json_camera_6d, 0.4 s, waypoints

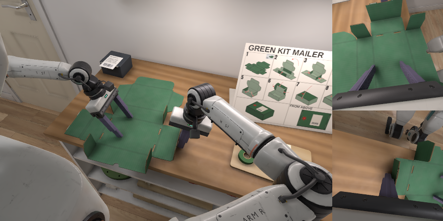R 57 124 735, -15 63 76, -96 -29 5, 0. L -167 56 792, 42 69 59, -28 72 -64, 89. Base. Camera 647, 0 -67 -75
{"right": {"position": [0.057, 0.124, 0.735], "rotation": [-0.253, 0.720, -0.647, -0.956, -0.290, 0.051], "gripper": 0.000}, "left": {"position": [-0.167, 0.056, 0.792], "rotation": [0.865, -0.103, -0.490, -0.277, 0.718, -0.639], "gripper": 0.089}, "base": [0.000, 0.000, 0.000]}

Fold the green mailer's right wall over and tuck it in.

{"right": {"position": [0.047, 0.121, 0.739], "rotation": [-0.253, 0.723, -0.643, -0.967, -0.189, 0.168], "gripper": 0.000}, "left": {"position": [-0.169, 0.067, 0.803], "rotation": [0.871, -0.096, -0.482, -0.277, 0.715, -0.642], "gripper": 0.090}, "base": [0.000, 0.000, 0.000]}
